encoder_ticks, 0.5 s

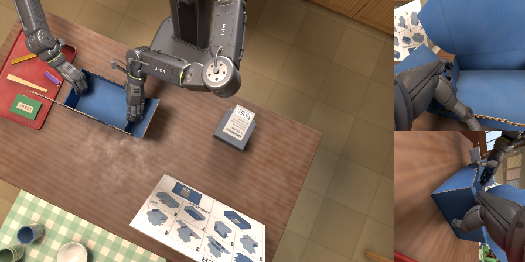R joints 57 62 -73 105 97 -37 -74, 517 -189 32, 50 8 -86, -5 100 6, 9, tips 12 30 103, 17 51 104, 4 53 105, -11 52 102, -23 53 92. L joints 95 24 -115 118 37 -78 148, 497 13 66, 24 -37 -90, -86 -51 -1, 81, tips 16 31 89, 18 -110 90, 3 -111 91, -11 -111 88, -26 -105 71. Torso joints 658. Base. Camera 607 341 1047, -12 -5 -99, -41 91 1
2702,2757,1212,3245,3149,1628,1207,9,12,30,103,17,51,104,4,53,105,-11,52,102,-23,53,92,3125,2321,743,3390,2470,1161,3737,81,16,31,89,18,-110,90,3,-111,91,-11,-111,88,-26,-105,71,658,0,0,2048

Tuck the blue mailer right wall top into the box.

2694,2748,1210,3231,3153,1633,1194,10,12,30,105,17,55,106,4,50,105,-11,50,102,-23,51,92,3112,2320,736,3372,2464,1182,3731,81,7,26,92,14,-102,94,4,-111,91,-11,-110,88,-26,-105,70,657,0,0,2048
